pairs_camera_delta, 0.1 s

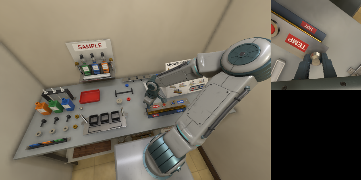R 103 110 735, 0 66 75, -65 57 -50, 24. Base. Head -12 49. Camera 736, 0 -66 -75

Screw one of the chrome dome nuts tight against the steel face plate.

position x=+0 y=+6 z=+5 rotation rx=+0.0 ry=-0.3 rz=-0.3 grip=-10 | base forward=+0 left=+0 turn_left=+0.0
